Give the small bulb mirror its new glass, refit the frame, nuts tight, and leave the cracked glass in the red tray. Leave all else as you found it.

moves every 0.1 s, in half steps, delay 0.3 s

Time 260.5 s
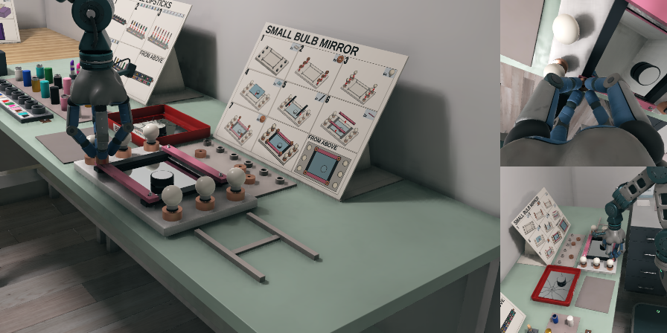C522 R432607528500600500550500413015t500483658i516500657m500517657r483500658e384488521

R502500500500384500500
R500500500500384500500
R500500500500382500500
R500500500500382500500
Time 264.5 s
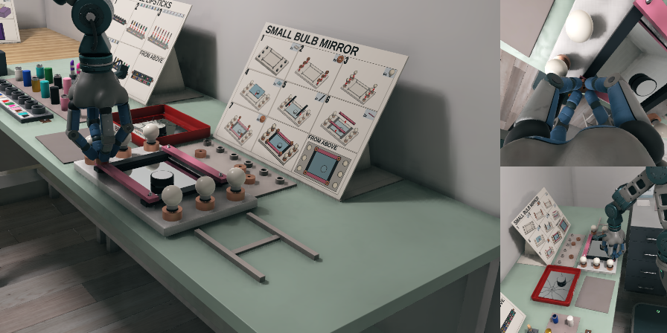C522 R432608528500600500527500404014t500483657i517500657m500516657r483500657e385488522

R500506498500620500500
R500508500500620502500
R500508500500612500500
R500508500500572500500
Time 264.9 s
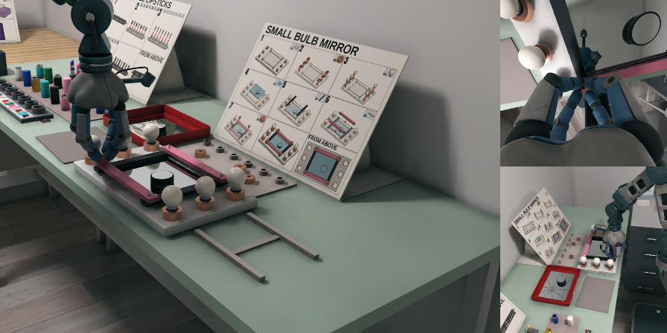C522 R432608528500600500443500418015t500483657i517500658m500517657r483500658e385488521

R500508500500528500500
hold
Rr501500500
R500506500t500494500i507500500m500507500r494500499
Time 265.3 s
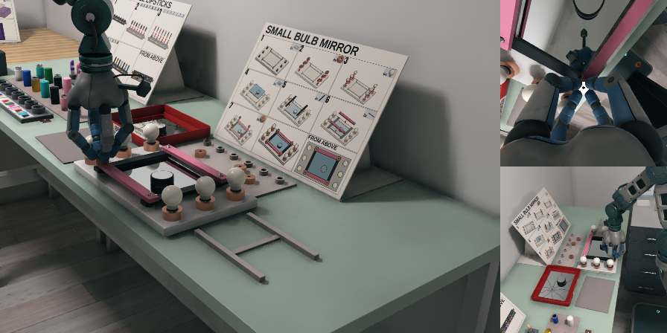C522 R432608528500600500409500458015t500483657i517500658m500517658r483500658e385488521

R500502500t500488500i513500500m500513500r488500499
R500498500500494500500t500487500i514500500m500514500r487500499
R500494500500454500500t500494500i507500500m500507500r492500500e494504501
R498494500500408500500t500500501i501500500m500501500
R498498500500386500500t500502500i498500500m500497500r499500501
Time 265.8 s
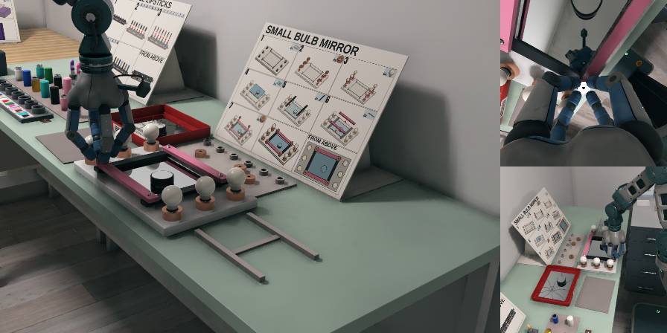C522 R432608528500600500410500457030t500475657i525500658m500525658r476500657e385488521

R502500500500382500500i498500500r501500501
R502500498500382500500i498500500
R500500500500382500500r502500500
R500500500500382500500
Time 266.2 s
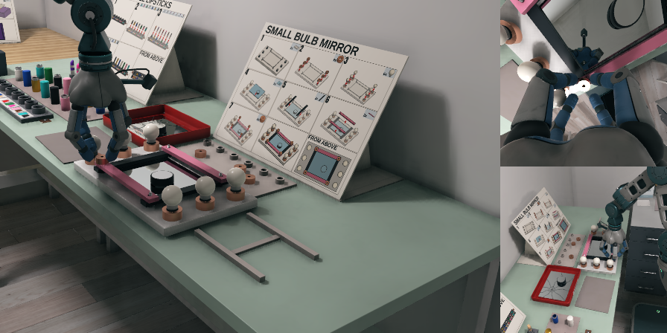C522 R432607528500600500455500410036t500473658i528500658m500528658r471500657e385488521

R502500500500382500500
R500500500500382500500e496504501
R500500500500382500500
R500500500500382500500
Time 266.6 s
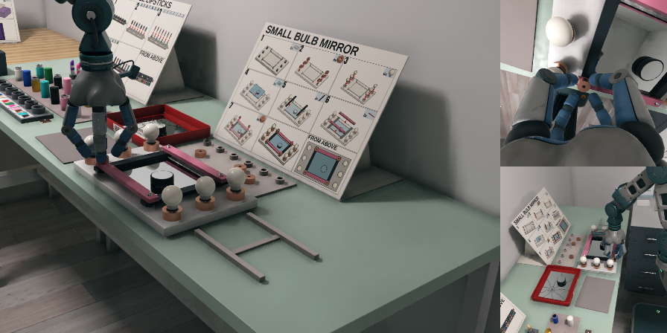C522 R432607528500600500541500409034t500473657i527500658m500527658r473500657e385488521

R502500498500382500500
R500500500500382500500
R498500500500382500500
R500500500500382500500
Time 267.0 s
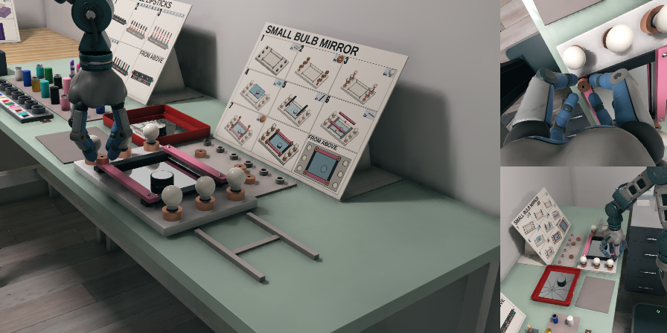C522 R432607528500600500596500473034t500473657i527500658m500527658r473500657e385488521

R502500500500382500500
R500500500500382500500
R498502500500382500500e498502500
R500500500498382500500
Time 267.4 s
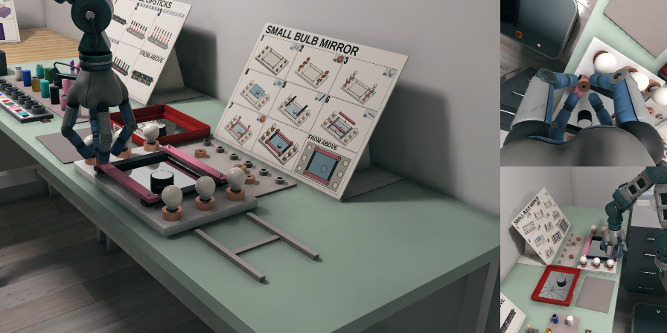C522 R432607528500600500582500557034t500473657i527500658m500527658r473500657e385487521

R500500500498382500500
R500500500500382500500
R500500500500382500500
R500500500500382500500
